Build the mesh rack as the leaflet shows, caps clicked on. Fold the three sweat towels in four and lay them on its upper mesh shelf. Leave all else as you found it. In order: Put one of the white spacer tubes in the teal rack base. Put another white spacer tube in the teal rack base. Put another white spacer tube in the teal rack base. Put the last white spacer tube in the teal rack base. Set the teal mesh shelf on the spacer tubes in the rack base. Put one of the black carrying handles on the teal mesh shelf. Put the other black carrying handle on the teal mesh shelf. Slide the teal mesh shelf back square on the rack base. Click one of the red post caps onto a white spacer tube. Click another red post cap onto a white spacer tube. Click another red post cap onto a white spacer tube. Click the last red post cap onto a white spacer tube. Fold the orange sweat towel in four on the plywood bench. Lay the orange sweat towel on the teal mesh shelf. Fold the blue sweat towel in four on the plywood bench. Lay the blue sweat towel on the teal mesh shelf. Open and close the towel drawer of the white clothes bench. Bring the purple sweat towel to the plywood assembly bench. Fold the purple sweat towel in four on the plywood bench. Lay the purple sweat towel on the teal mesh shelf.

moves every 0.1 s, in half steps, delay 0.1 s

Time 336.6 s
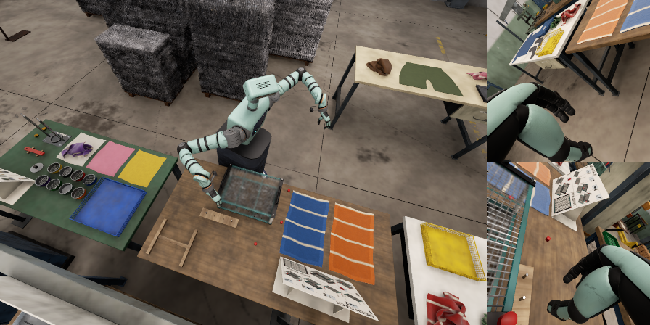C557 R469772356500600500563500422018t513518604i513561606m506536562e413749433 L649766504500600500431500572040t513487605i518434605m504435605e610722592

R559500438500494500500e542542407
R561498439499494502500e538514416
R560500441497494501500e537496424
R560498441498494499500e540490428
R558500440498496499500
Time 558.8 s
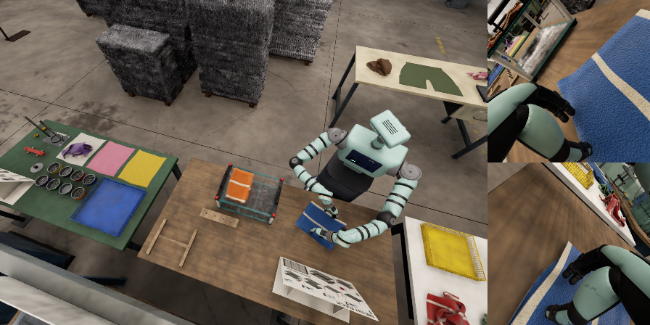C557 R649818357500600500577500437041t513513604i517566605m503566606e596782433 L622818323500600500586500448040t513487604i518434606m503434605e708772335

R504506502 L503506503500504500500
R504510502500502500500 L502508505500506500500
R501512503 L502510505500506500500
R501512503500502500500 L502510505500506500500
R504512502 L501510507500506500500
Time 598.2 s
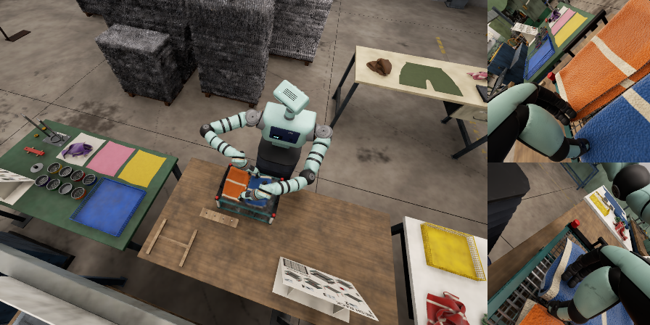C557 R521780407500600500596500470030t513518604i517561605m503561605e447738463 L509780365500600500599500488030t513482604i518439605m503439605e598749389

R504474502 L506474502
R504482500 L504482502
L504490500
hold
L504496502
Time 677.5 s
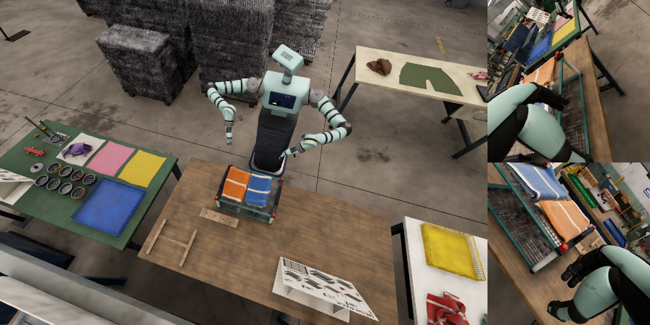C557 R481768467500600500491500400030t513518604i517561605m503561605e445729554 L576766433500600504599499516080t513510603i517411604m504410605e664733466

B501482500
B501485500
B500489501
B500492501
B500496500
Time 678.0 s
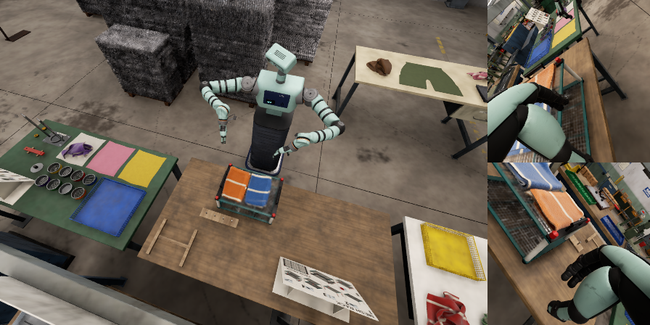C557 R472768469500600500491500400030t513518604i517561605m503561605e436729556 L566766436500600504599499516080t513510603i517411604m504410605e655733469

B500498500
B501498500
B502495500
B502491500
B503487500
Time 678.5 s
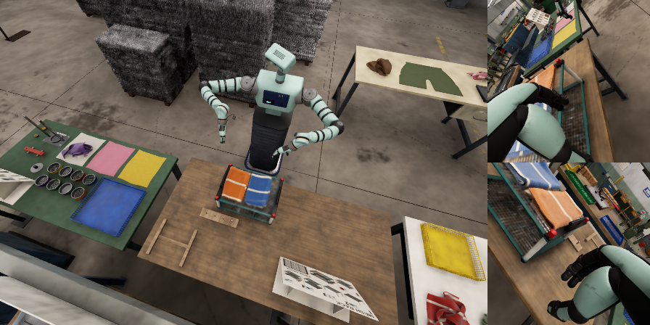C557 R470768469500600500491500400030t513518604i517561605m503561605e434729557 L565766436500600504599500516080t513510603i517411604m504410605e652733469

B504483500
B504480500
B505478500
B506475500
B507471500
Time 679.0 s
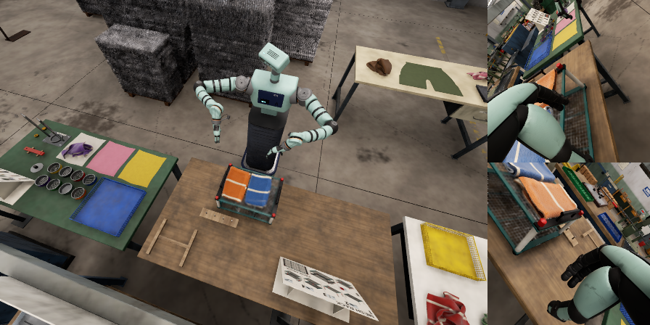C557 R460768470500600500491500400030t513518604i517561605m503561605e424729557 L555766437500600504599499516080t513510603i517411604m504410605e642733470

B508467500
B509465500
B509462500
B509459500
B510456500
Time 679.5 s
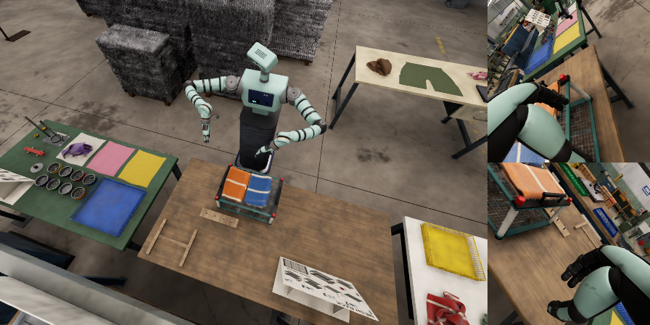C557 R441768470500600500491500400030t513518604i517561605m503561605e405729558 L536766437500600504599499516080t513510603i517411604m504410605e623733470

B511454500
B512451500
B513449500
B513446500
B513444500
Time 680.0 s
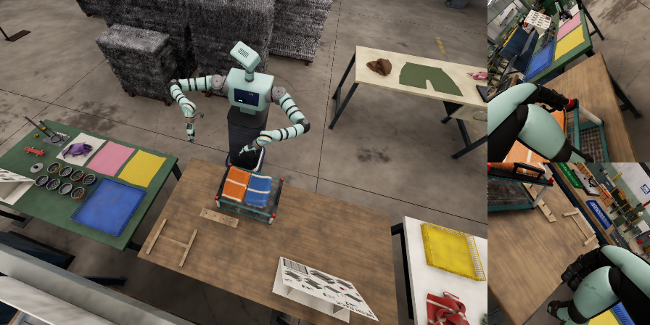C557 R414768472500600500491500400030t513518604i517561605m503561605e377729559 L509766439500600504599499516080t513510603i517411604m504410605e596733472

B514442500
B514440500
B514438500
B515436500
B516435500
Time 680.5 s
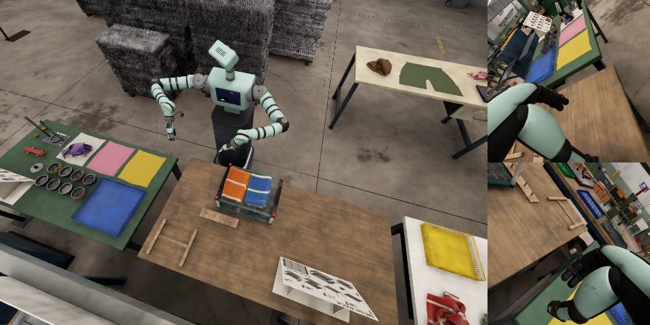C557 R380768473500600500491500400030t513518604i517561605m503561605e344729561 L475766440500600504599499516080t513510603i517411604m504410605e562733473

B516434500
B516432500
B516431500
B517430500
B517429500
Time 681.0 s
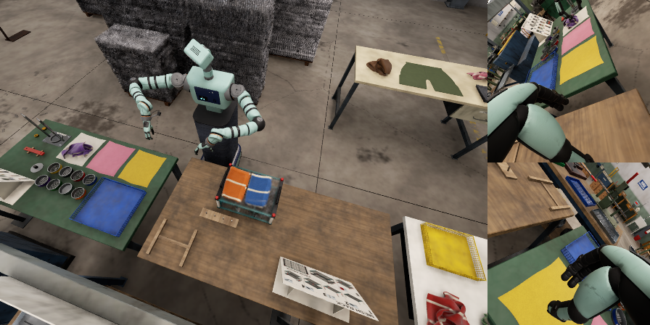C557 R341768475500600500491500400030t513518604i517561605m503561605e305729562 L436766442500600504599499516080t513510603i517411604m504410605e524733475

B517429500
B517429500
B517428500
B517427500
B517427500
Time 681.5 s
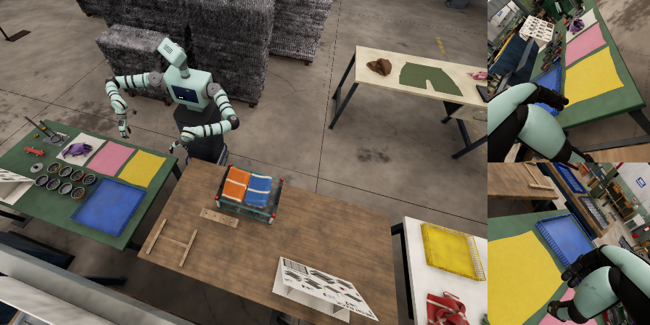C557 R300768477500600500491500400030t513518604i517561605m503561605e264729564 L395766444500600504599499516080t513510603i517411604m504410605e483733477

B517428500
B517429500
B517429500
B517429500
B517430500
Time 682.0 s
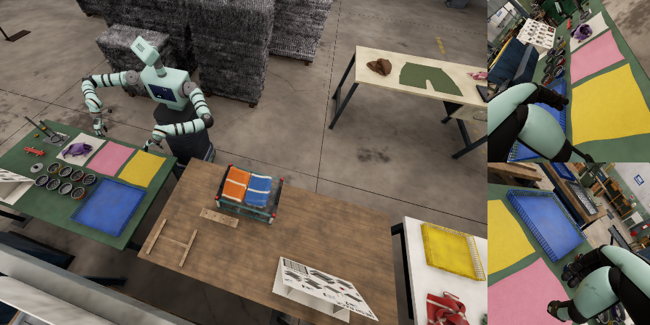C557 R259768479500600500491500400030t513518604i517561605m503561605e222729566 L354766446500600504599499516080t513510603i517411604m504410605e441733479

B517431500
B516432500
B516433500
B516435500
B515436500
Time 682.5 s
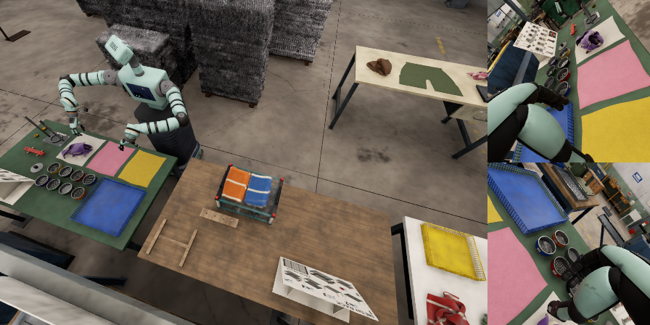C557 R219768480500600500491500400030t513518604i517561605m503561605e183729568 L314766447500600504599499516080t513510603i517411604m504410605e402733480

B514437500
B514440500
R503496503 B514442500
B514444500
B513446500
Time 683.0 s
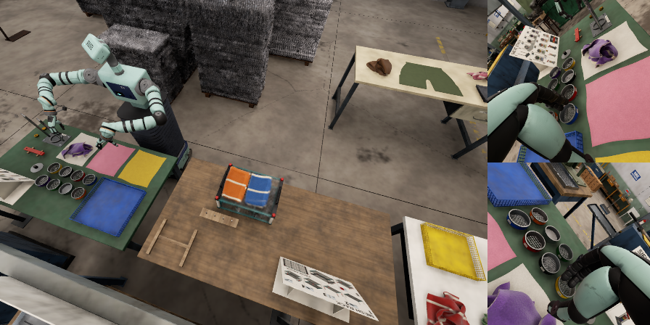C557 R183768482500600500491500400030t513518604i517561605m503561605e147729570 L278766449500600504599499516080t513510603i517411604m504410605e366733482

B512448500
B512451500
B511454500
B510456500
B510458500
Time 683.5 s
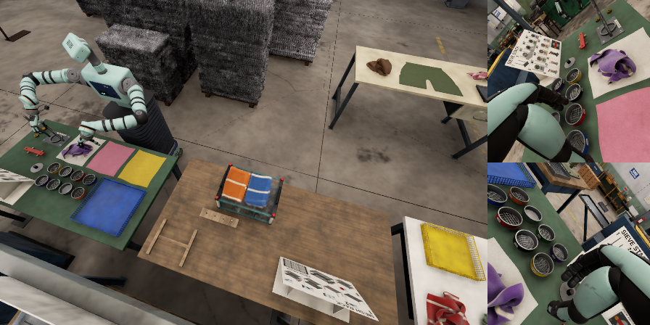C557 R154768483500600500491500400030t513518604i517561605m503561605e118729571 L249766450500600504599499516080t513510603i517411604m504410605e337732483

B510462500
B509465500
B507468500
B507470500
B506473500
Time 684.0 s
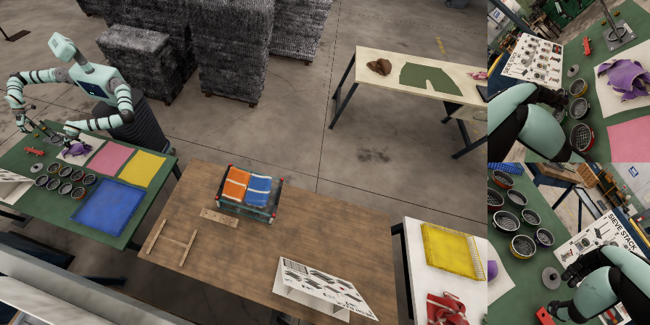C557 R133768484500600500491500400030t513518604i517561605m503561605e097729572 L228766451500600504599499516080t513510603i517411604m504410605e316733484

B505477500
B505481500
B504484500
B503487500
B502490500
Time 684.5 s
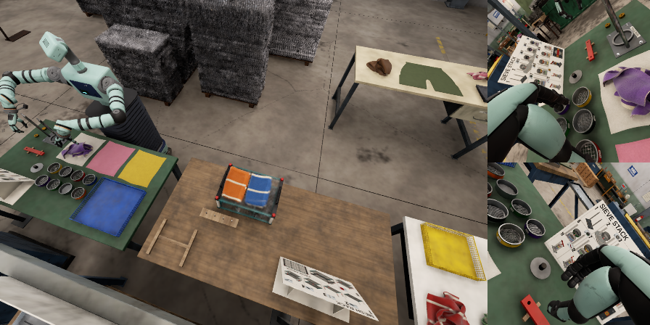C557 R120768485500600500491500400030t513518604i517561605m503561605e084729572 L215766452500600504599499516080t513510603i517411604m504410605e303733485

B502494500
B501497500
hold
hold
hold
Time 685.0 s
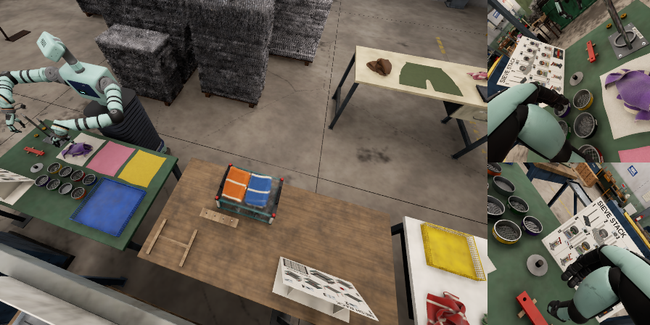C557 R117768485500600500491500400030t513518604i517561605m503561605e081729572 L212766452500600504599499516080t513510603i517411604m504410605e300733485

hold
hold
hold
hold
hold
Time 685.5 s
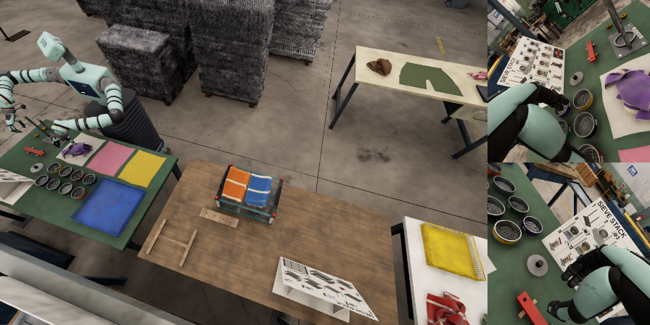C557 R117768485500600500491500400030t513518604i517561605m503561605e081729572 L212766452500600504599499516080t513510603i517411604m504410605e300733485

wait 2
R508500508500496500500t500497500i500503500m500503500 L498500504t500492501i500505501m500503500
R513504514500490500500t500495500i500505500m500505500 L496504505500502500500t500487501i500511501m500508500
R519506521500482500500 L495508507500504500500t500484501i500514501m500512500
R527510529500476500500 L492512508497506501500t500486500i500512500m500512500
R530512532500472500500 L490516509497506501500t499488500i500511500m500512500
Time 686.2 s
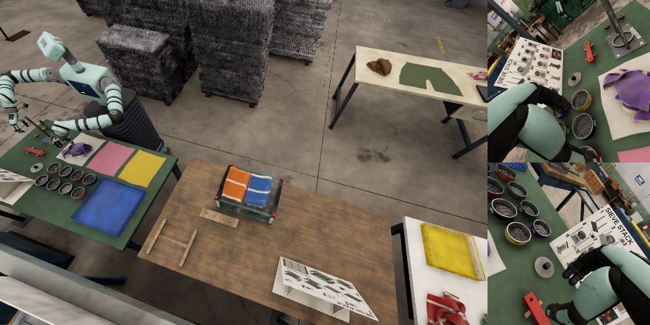C557 R120770488500600500502500400039t513514604i517565605m503565605e080729574 L211768452500600504599499514062t513497604i517424605m504420605e299733485

R531514533500472500500 L490516509500506500500t499494500i500509500m500512500
R533514534500472500500 L490516509500506500500t500496500i500505500m500505500
R531514533501470498500 L488516508497506501500i500503500m500505500
R531514533501470498500 L488516508497508501500t500496500m500501500
R531514535500472500500 L490516509498508499500t500490499i500506499m500503499
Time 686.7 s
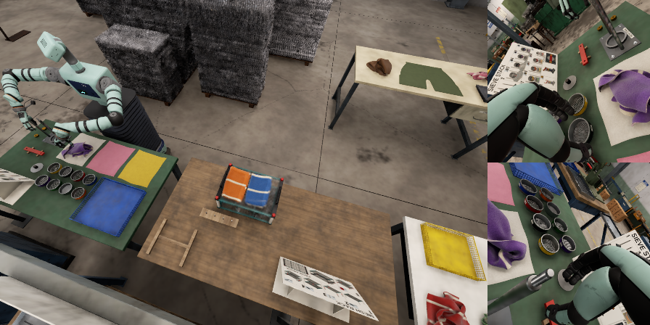C557 R129775497500600500529500404040t513513604i517566605m503566605e080730580 L207773454500600502600500508042t513488604i517434605m504432605e297737484

R531512535500472500500 L490516509498506499500t500499500i500502500m500501500
R531512533500470500500 L490516509500506500500t500502500i500499500m500502500
R533514534500470500500 L490514509499506502500m500501500
R531514533503472499500 L490514509497506501500
R531514533503472499500 L490516509498506499500
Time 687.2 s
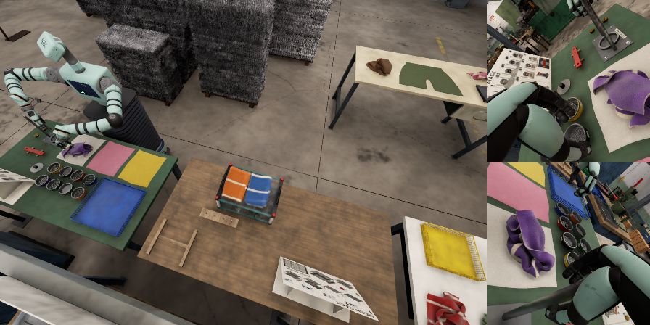C557 R137779506500600499555500416040t513513604i517566605m503566605e079730583 L204778456500600501600500502039t513486604i517435605m504434605e294741483

R531514533500472500500 L491516507500506500500t500501500
R529512530500476500500 L492512508499506502500
R523508523500480500500 L492510508497504501500
R514504517500486500500 L496506505
R510502511500492500500 L498502504500502500500
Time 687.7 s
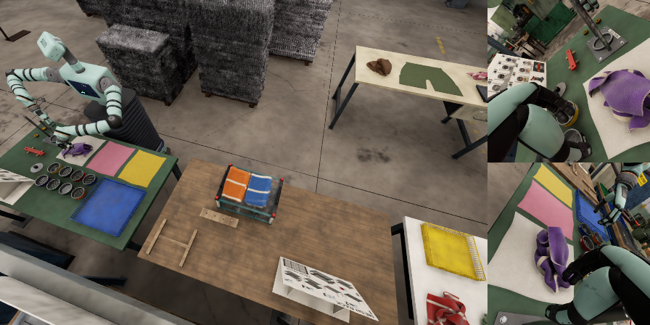C557 R144783513500600500572500431040t513513604i517566605m503566605e079733584 L201783458500600500600500497040t512487604i517434605m504434605e291744483

hold
hold
hold
L503500508498498504500
L505504518499494508500
L509506525497492512500
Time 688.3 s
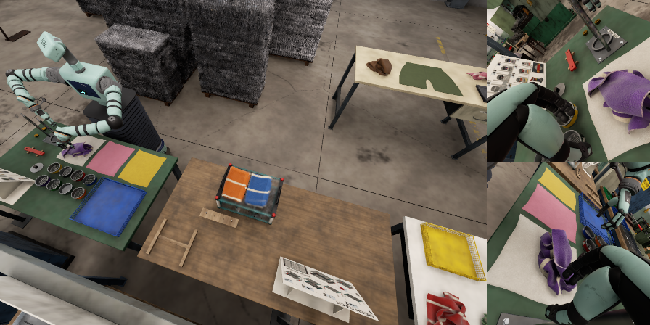C557 R145783514500600500574500433040t513513604i517566605m503566605e079733584 L201784458499600500600501497040t512487604i517434605m504434605e292745483

L510510533496490515500
L509512539496486520500
L509512541495486522500
L511514540496488520500
R501498503 L511514540496486520500
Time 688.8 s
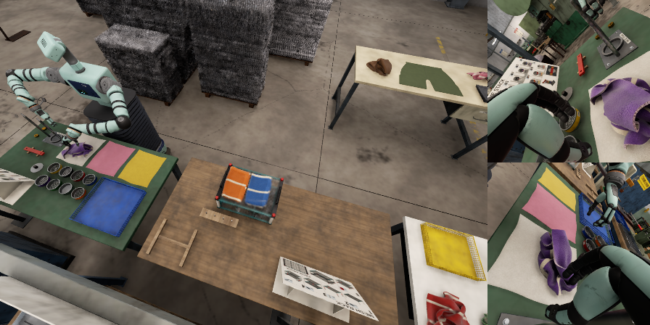C557 R145783514500600500574500433040t513513604i517566605m503566605e079733584 L202787467483598495598517507040t512487604i517434605m504434605e303751489

L509514541496486520500
L508512543495488522500
L509514541495488522500
L509514541496486520500
L509514541496486520500
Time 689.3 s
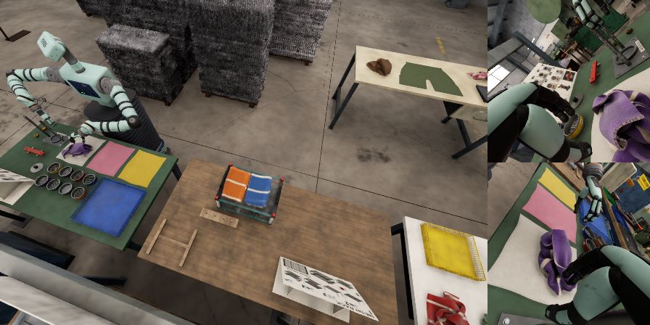C557 R145783514500600500574500433040t513513604i517566605m503566605e079733584 L204791478465593487591537518040t512487604i517434605m504434605e312763501

L509514541496486520500
L509514541496486520500
L509514541495488522500
L509516541493488521500
L509516541494486519500
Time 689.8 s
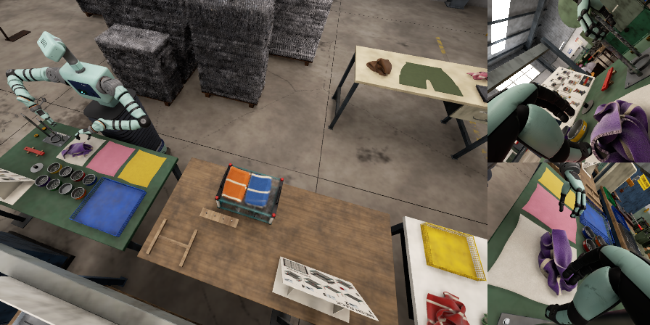C557 R145783514500600500574500433040t513513604i517566605m503566605e079733584 L206795488450584478579554528040t512487604i517434605m504434605e317781521

L506516537496486520500
L504518530493488521500
L498522519491488520500
L493526510491490520500
L491530501489492521500
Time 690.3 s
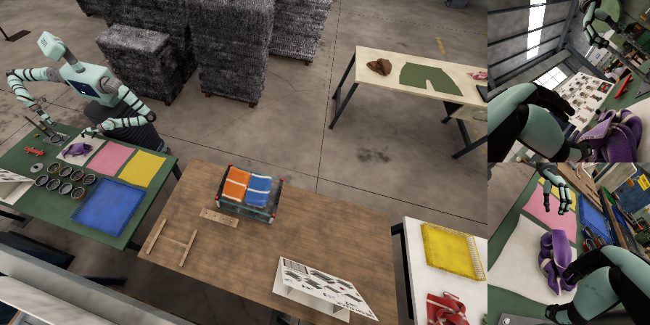C557 R145783514500600500574500433040t513513604i517566605m503566605e079733584 L207800496438571466563570533040t512487604i517434605m504434605e315794547

L489532495489492521500
L489528495490492518500
L493520497492494514500
L496514498494496508500
L498508499496498505500
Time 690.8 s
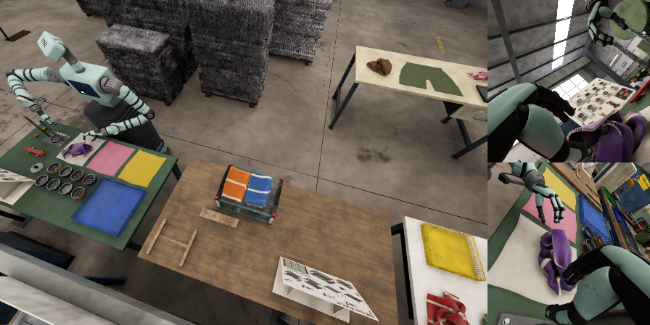C557 R145783514500600500574500433040t513513604i517566605m503566605e079733584 L203808495430556456547583530040t512487604i517434605m504434605e307800559

L500502500
hold
hold
L498496499
L493494497
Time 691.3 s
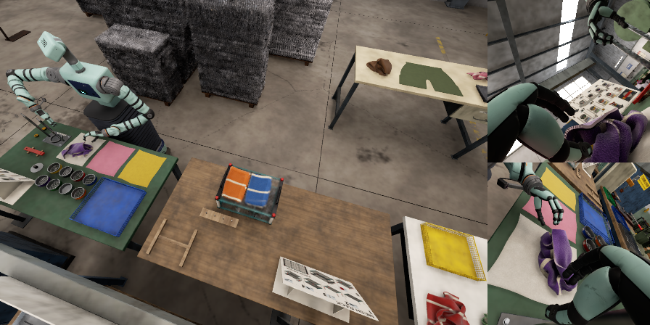C557 R145783514500600500574500433040t513513604i517566605m503566605e079733584 L203809495429553454545585528040t512487604i517434605m504434605e306801560

L488490493
L487490490
L483492488
L481492489
L481494489
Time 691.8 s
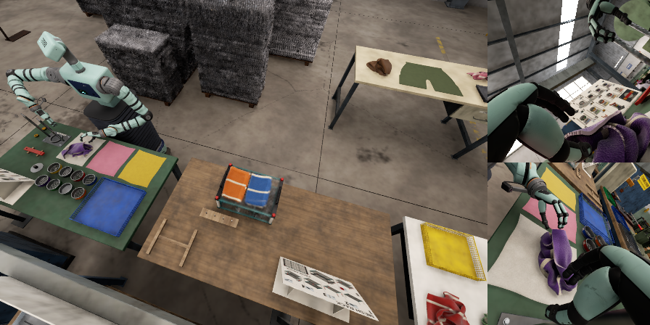C557 R145783514500600500574500432040t513513604i517566605m503566605e079733584 L198808492429553454545585528040t512487604i517434605m504434605e302802557

L481498488
L484498491
L488496493
L492496494
L494498498
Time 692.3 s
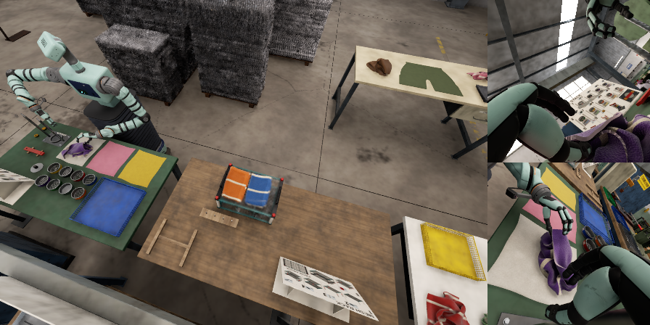C557 R145783514500600500574500433040t513513604i517566605m503566605e079733584 L194808489429553454545585528040t512487604i517434605m504434605e297804554

hold
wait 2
Lt500495500i500505500m500505500
hold
Li500505500
Lt500496500i500505500m500505500
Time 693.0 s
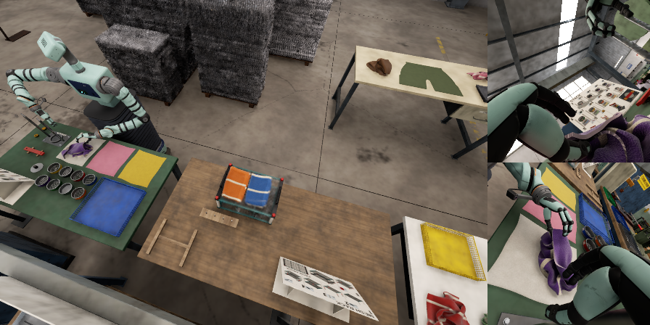C557 R145783514500600500574500432040t513513604i517566605m503566605e079733584 L193808489429553454545585529033t513484604i517438605m504438605e297804553

Lt500496500i500505500
Li500505500m500505500
Lt500496500i500505500m500505500
Lt500496500i500505500m500505500
Lt500496500i500505500m500505500
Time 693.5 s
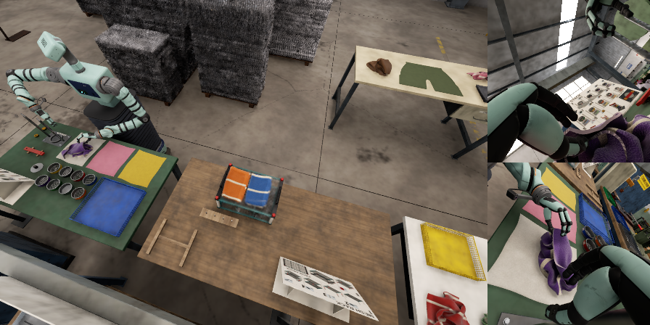C557 R145783514500600500574500433040t513513604i517566605m503566605e079733584 L193808489429553454545585529022t513479604i517445605m504444605e297804553

Lt500496500i500505500m500505500
Lt500496500i500505500m500505500
Lt500496500i500505500m500505500
Lt500496500i500506500m500505500
Lt500496500i500506500m500505500
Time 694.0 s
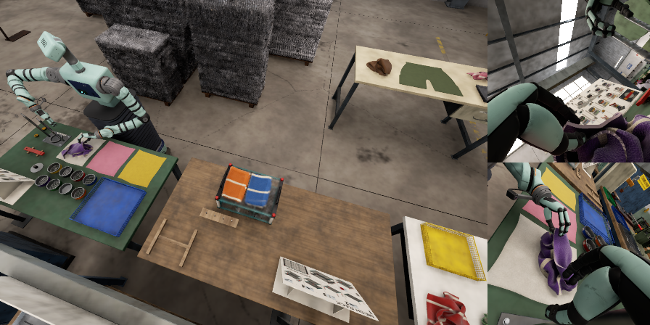C557 R145783514500600500574500433040t513513604i517566605m503566605e079733584 L193808489429553454545585529008t513473604i517452606m504452605e297804553

Lt500495500i500506499m500505500
Lt500495500i500506498m500505500
Lt500494500i500505498m500505500
Lt500496499i500503499
Lt501489497i499506498m500504498
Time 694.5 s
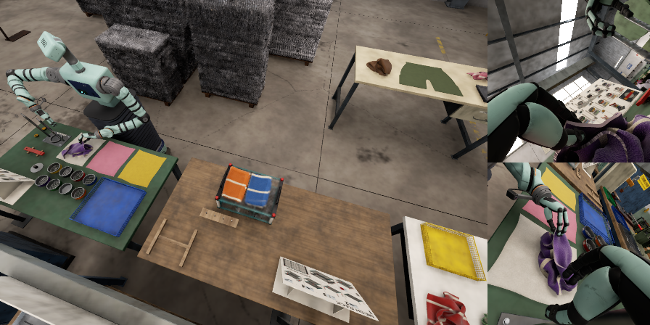C557 R145783514500600500574500433040t513513604i517566605m503566605e079733584 L193808489429553454545585529000t513471606i518458605m504458607e297804553

Lt502481493i499512495m500507496
Lt502475490i498515493m501509495
hold
L503498499t501476490
hold
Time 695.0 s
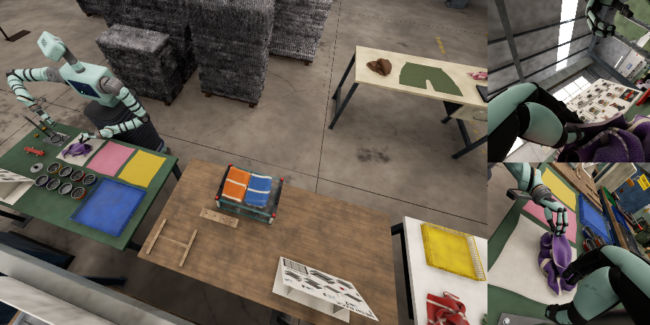C557 R145783514500600500574500433040t513513604i517566605m503566605e079733584 L193808489429553454545585529000t514469605i520459605m506458607e297804553

hold
L500498500
hold
hold
L503498499
L501498498
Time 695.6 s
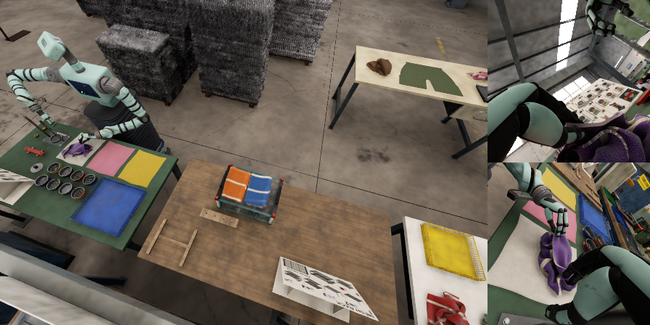C557 R145783514500600500574500433040t513513604i517566605m503566605e079733584 L193808488429553454545585529000t515469605i519459605m507458607e296804553

hold
L502498501
L502498501
hold
L502498501
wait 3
L500490500
L499482497
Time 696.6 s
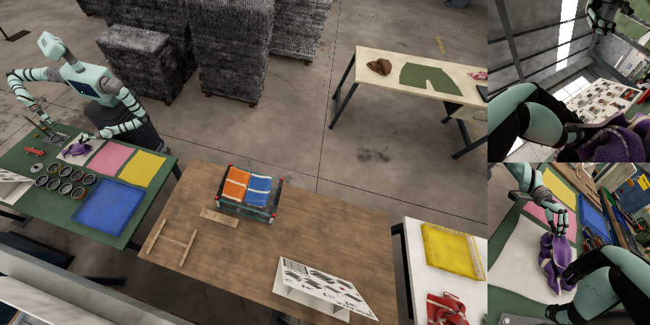C557 R145783514500600500574500432040t513513604i517566605m503566605e079733584 L193808488429553454545585529000t515469605i519459605m507458607e296804552

L495472496503500497500
L493466495504500495500
L494460493502500494500
L494458493502500494500
L494458493504500495500
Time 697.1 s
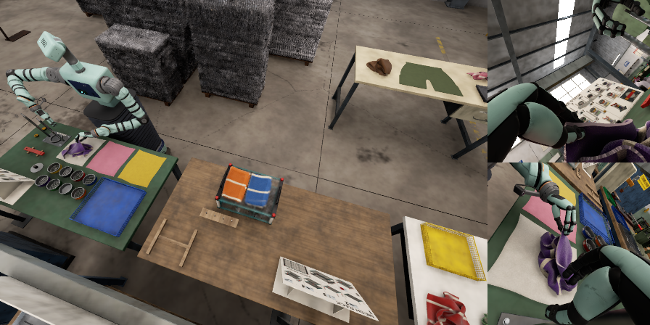C557 R145783514500600500574500432040t513513604i517566605m503566605e079733584 L191801486431557455548582530000t515469605i519459605m507458607e295804549

L494456493504500495500
L494458493503500493500
L492458494503500493500
L492458494504500495500
L494458493505500493500
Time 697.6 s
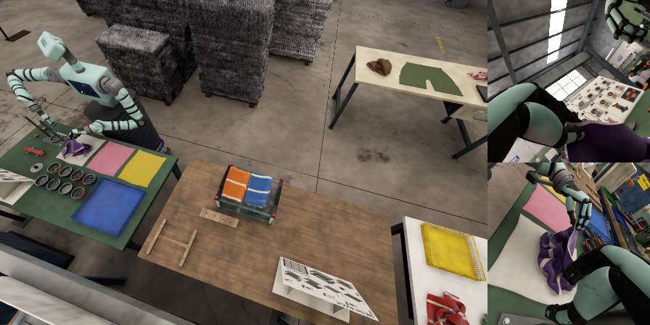C557 R145783514500600500574500433040t513513604i517566605m503566605e079733584 L189790484434563458553578533000t515469605i519459605m507458607e292804541

L495458491505500493500
L492456492505500493500
L492458492503500493500
L494458493503500493500
L494458493505500493500
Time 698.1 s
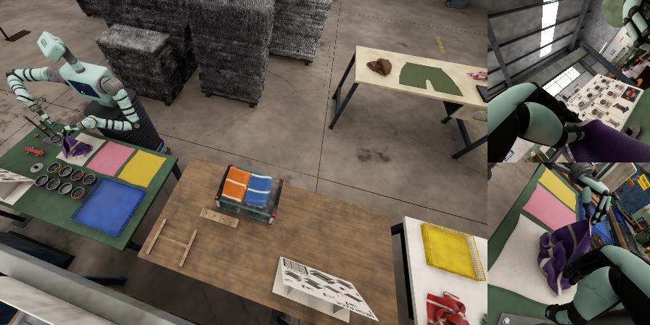C557 R145783514500600500574500432040t513513604i517566605m503566605e079733584 L186779481439569461558573537000t515469605i519459605m507458607e286803531

L494458493505500493500
L495464496502500494500
L497470497502500496500
L497478497503500497500
L499486497
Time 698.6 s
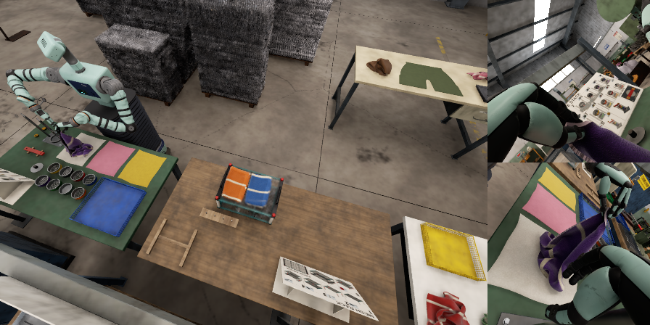C557 R145783514500600500574500433040t513513604i517566605m503566605e079733584 L185770479443573463562568539000t515469605i519459605m507458607e279799521

L502492501
hold
hold
hold
hold
